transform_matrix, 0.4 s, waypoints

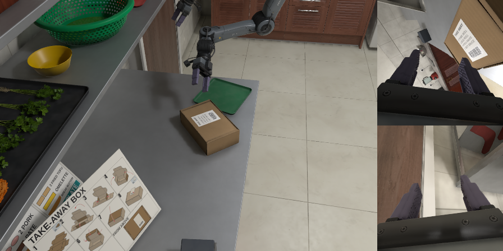R 481 -300 186, 57 0 -82, -9 99 -6, 70. L 531 408 201, 36 82 -45, -62 -15 -77, 70. Base. Camera 867 1690 1155, -15 -73 -67, -97 25 -5
right matrix: -0.813 -0.091 0.575 0.481 -0.109 0.994 0.004 -0.300 -0.572 -0.059 -0.818 0.186; gripper: 0.070
left matrix: 0.697 -0.621 0.359 0.531 -0.557 -0.154 0.816 0.408 -0.452 -0.768 -0.453 0.201; gripper: 0.070
base: 0.000 0.000 0.000

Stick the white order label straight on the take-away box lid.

done
